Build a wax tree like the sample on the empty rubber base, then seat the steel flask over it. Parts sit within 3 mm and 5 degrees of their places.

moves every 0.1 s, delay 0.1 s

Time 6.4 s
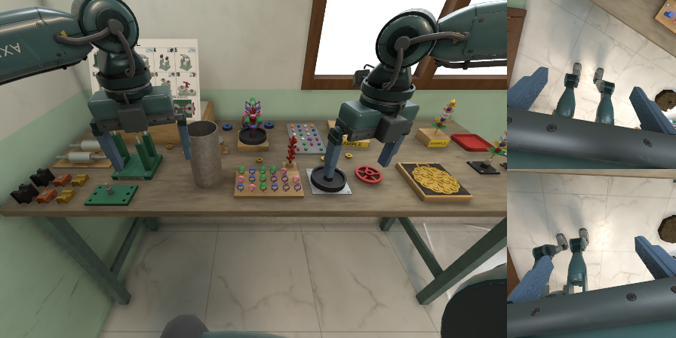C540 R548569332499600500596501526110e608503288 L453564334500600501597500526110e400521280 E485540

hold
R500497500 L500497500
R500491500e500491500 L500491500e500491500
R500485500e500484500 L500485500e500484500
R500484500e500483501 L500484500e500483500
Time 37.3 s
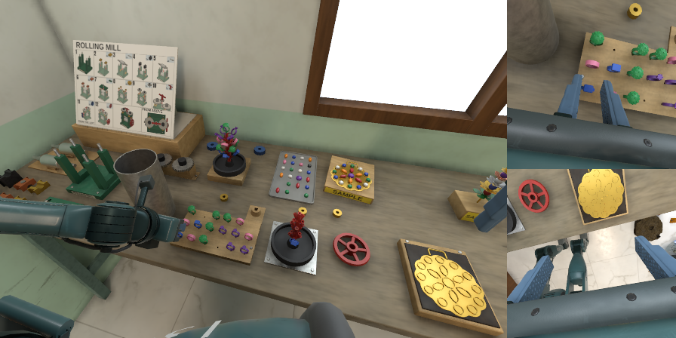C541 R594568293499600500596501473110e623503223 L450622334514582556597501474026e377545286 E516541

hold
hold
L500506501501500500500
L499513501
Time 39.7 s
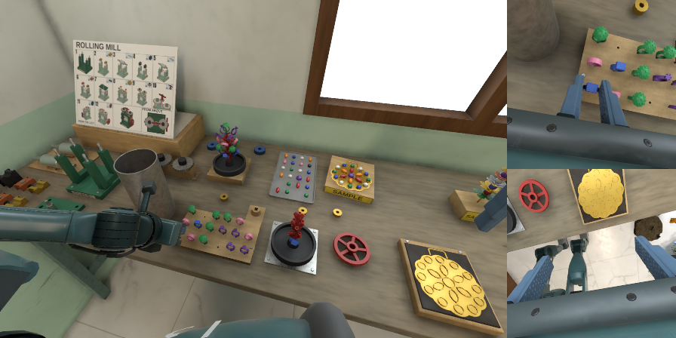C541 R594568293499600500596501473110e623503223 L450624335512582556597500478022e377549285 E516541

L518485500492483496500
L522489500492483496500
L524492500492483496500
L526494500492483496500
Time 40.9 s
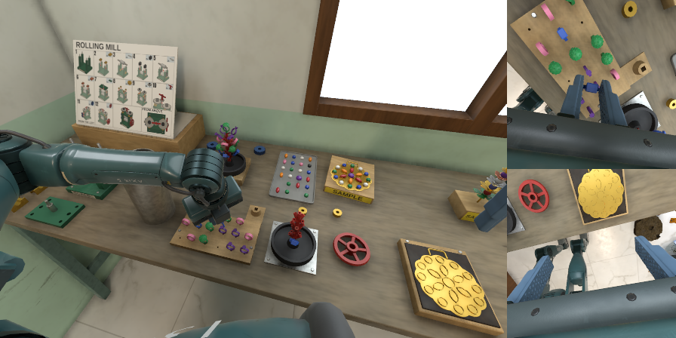C541 R594568293499600500596501473110e623503223 L480613334499596528585486551022e406555315 E516541

L529499499492483496500
L529499499492483496500
L529499499492483495500
L529500500492483495500
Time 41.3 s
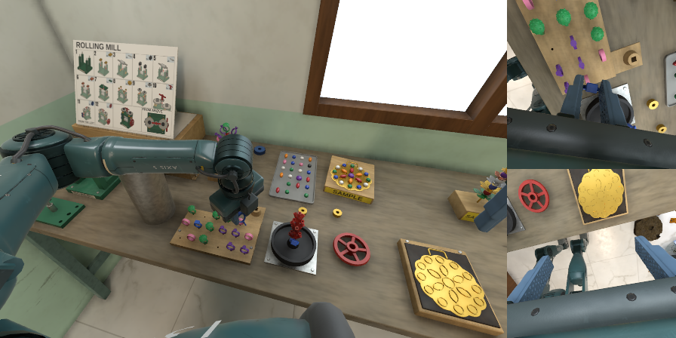C541 R594568293499600500596501473110e623503223 L493612334500599516569488571022e418558320 E516541

L530501499492483495500
L530502499492483495500
L528504498493484495500
L526508497493484495500
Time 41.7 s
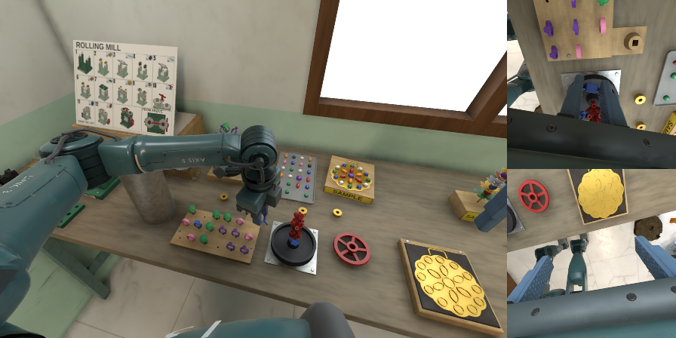C541 R594568293499600500596501473110e623503223 L505613333504600505548494587022e428561323 E516541

L523511496493484496500
L518512497494489497500
L512511498497495498500
L506506499
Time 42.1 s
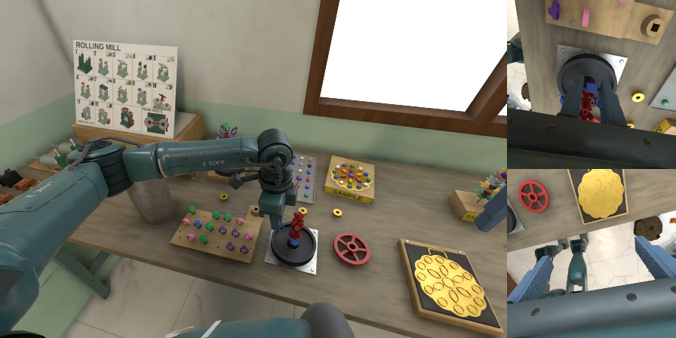C541 R594568293499600500596501473110e623503223 L515617332510599496529501596022e435565323 E516541

hold
hold
L500501499501500500500
L500502498501499500500
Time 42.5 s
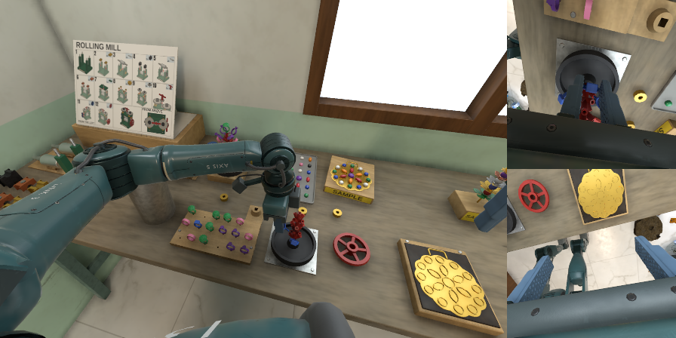C541 R594568293499600500596501473110e623503223 L516618332511599496528501596022e436566322 E516541

L500502498
L501502499
L502502499
L503503499
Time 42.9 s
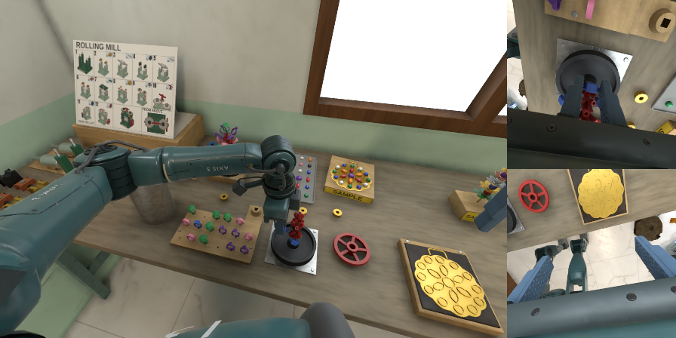C541 R594568293499600500596501473110e623503223 L517619331511599497527500596022e436567322 E516541

L503503499
L503504500
L503504500
L503504499
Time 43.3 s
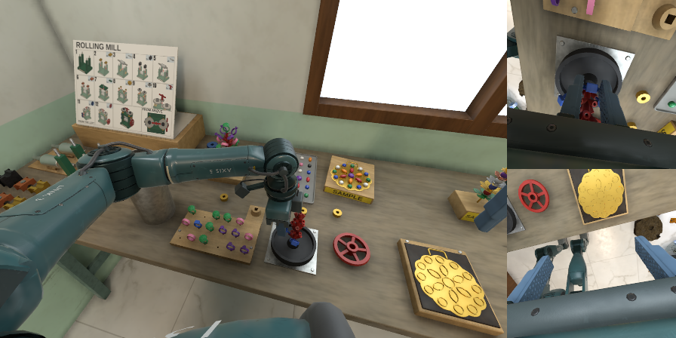C541 R594568293499600500596501473110e623503223 L518621331511599497527500596022e437567322 E516541

hold
hold
hold
L500500500500500500504
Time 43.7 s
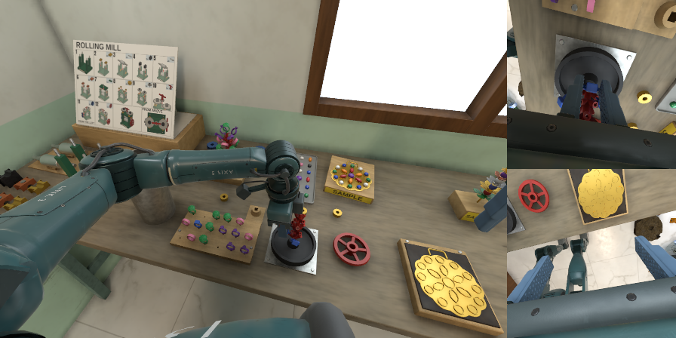C541 R594568293499600500596501473110e623503223 L519621331511599497527500596022e438568322 E516541

hold
L500499501
L497492501
L493484502500501499500
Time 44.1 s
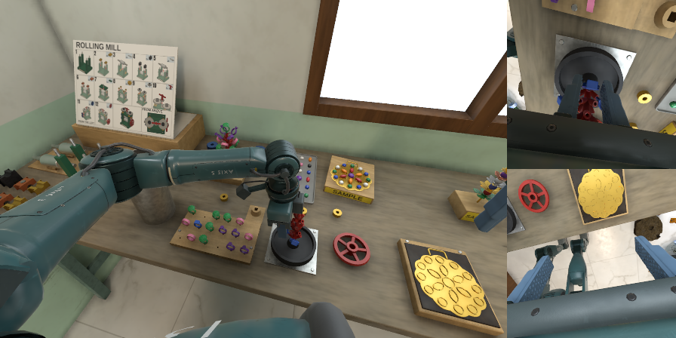C541 R594568293499600500596501473110e623503223 L519621331511599497527500596026e438568322 E516541

L489480503499506499500
L486480503499512499500
L482485504499516499500
L478490504498518499500
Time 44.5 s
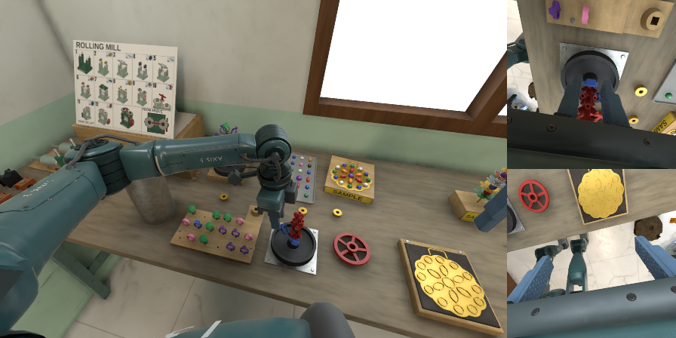C541 R594568293499600500596501473110e623503223 L514613332512599495538500593026e434564323 E516541

L475494504498519500500
L474496504498520499500
L473498504498520499500
L472500504498519499500
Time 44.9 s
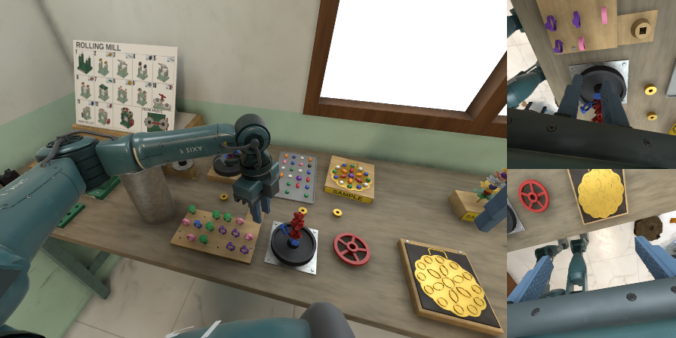C541 R594568293499600500596501473110e623503223 L505611333511599490559502581026e425561322 E516541

L472501504498519499500
L472501504498520499500
L472501504498520499500
L473502504498520499500
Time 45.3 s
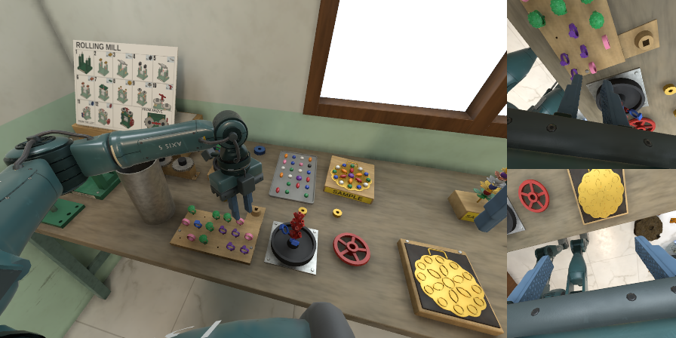C541 R594568293499600500596501473110e623503223 L491611335508598483582503558026e417560319 E516541

L473502504498519499500
L472503504498519499500
L472503504498520499500
L473504505498520499500
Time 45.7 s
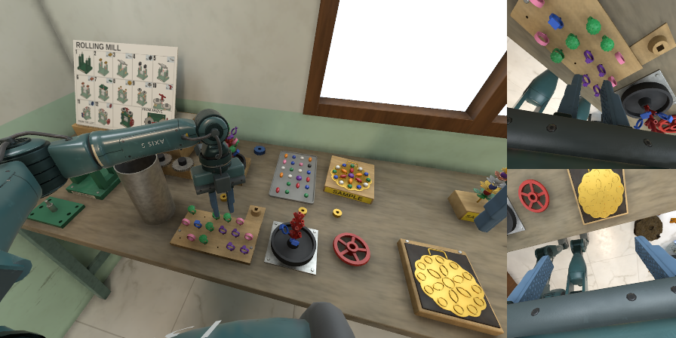C541 R594568293499600500596501473110e623503223 L480612337505598479594503533026e410559316 E516541

L474504504498520500500
L474505504498519500500
L475507504498519499500
L477509504498520499500
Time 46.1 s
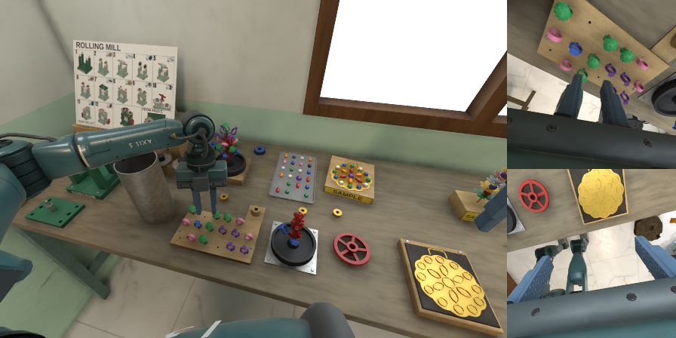C541 R594568293499600500596501473110e623503223 L469614339499597475600502505026e405558314 E516541

L482513503498520499500
L486516502499518499500
L492516501499513499500
L497514500499507499500
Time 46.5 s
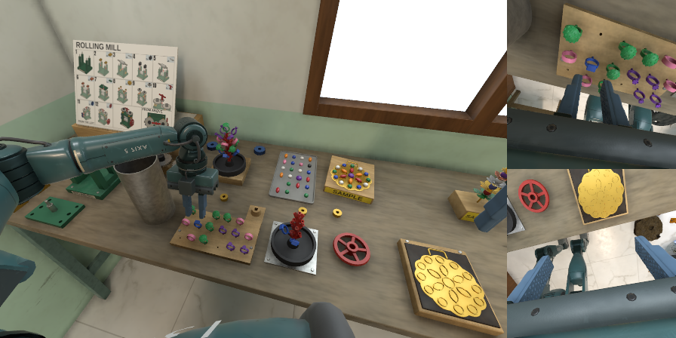C541 R594568293499600500596501473110e623503223 L461619340494596474598500478026e403559312 E516541

L500509500500503500500
hold
hold
hold
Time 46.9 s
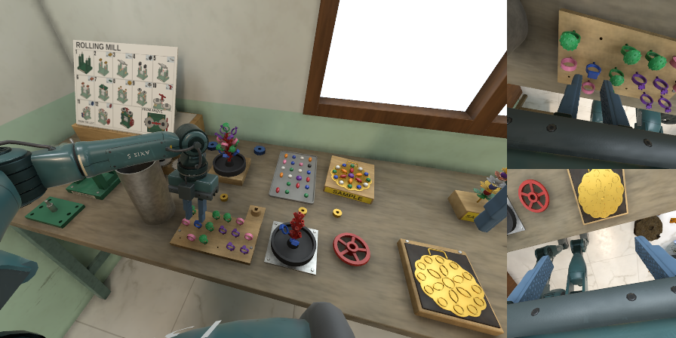C541 R594568293499600500596501473110e623503223 L461622340493596474597500474026e403560312 E516541

L501506499
L501512499
L500516499
L500516500
L500513500
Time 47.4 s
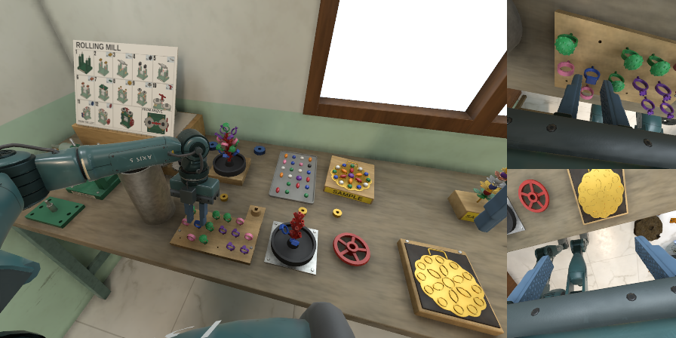C541 R594568293499600500596501473110e623503223 L462626339493596474597500474026e404562312 E516541

L500508500
L500503500
L500501500
L500500500500500500495
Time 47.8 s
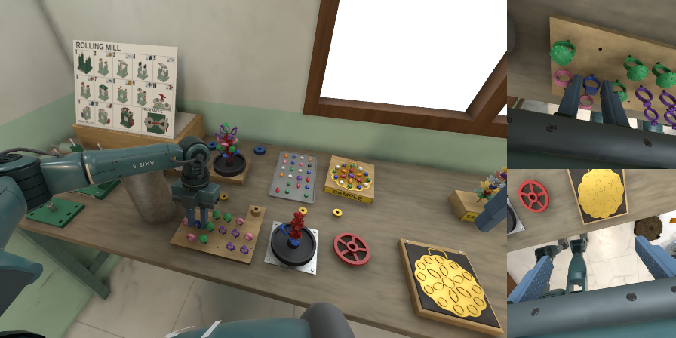C541 R594568293499600500596501473110e623503223 L461630339493596474597500474026e404563311 E516541

hold
hold
hold
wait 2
L500491500
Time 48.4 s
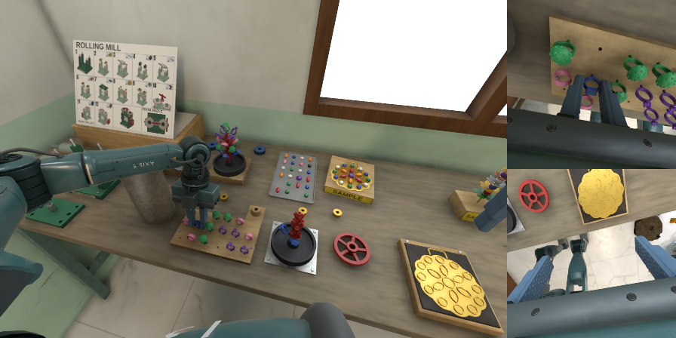C541 R594568293499600500596501473110e623503223 L461630339493596474597500474022e404563311 E516541

L501482500500499500500
L503476498502494501500
L507475496505489503500
L516476493507485504500
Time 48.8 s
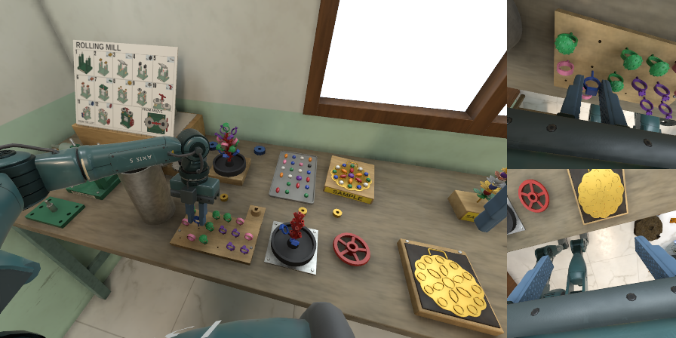C541 R594568293499600500596501473110e623503223 L462624339493597475597501478022e403561312 E516541

L524480489508483504500
L531485486508483505500e515496511
L535488485508483505500
L538490484508483504500
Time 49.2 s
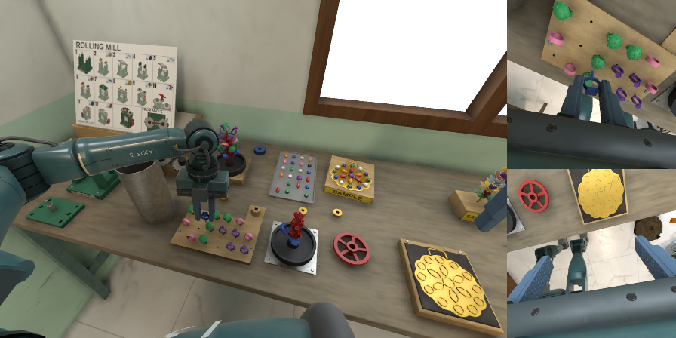C541 R594568293499600500596501473110e623503223 L471615335492598484600508501022e406559314 E516541

L539492483508483504500
L540493483508483504500
L541494483508482504500
L541495484508482504500e545495514
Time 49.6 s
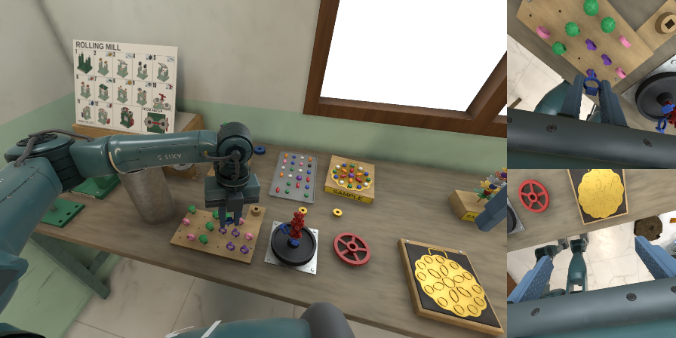C541 R594568293499600500596501473110e623503223 L485612329489599492597513523022e419559320 E516541

L541496485508483504500e547488513
L540496486508483504500e549483511
L540497487508482504500e551484507
L540498489508482504500e553483503
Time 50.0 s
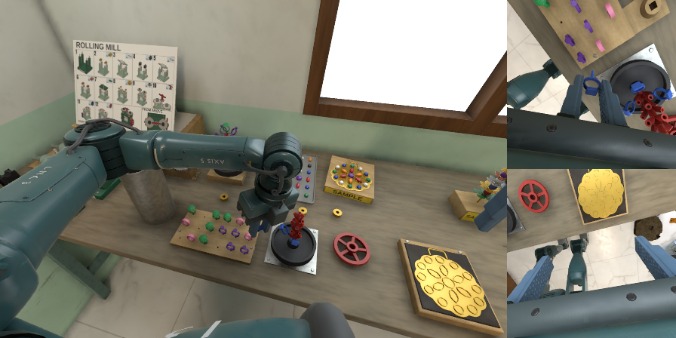C541 R594568293499600500596501473110e623503223 L504610322483598502585514550022e439556326 E516541

L539499491508483504500e551485499
L538500495508483504500e550487495
L536501499508483504500e550488491
L534503504508483504500e544490489
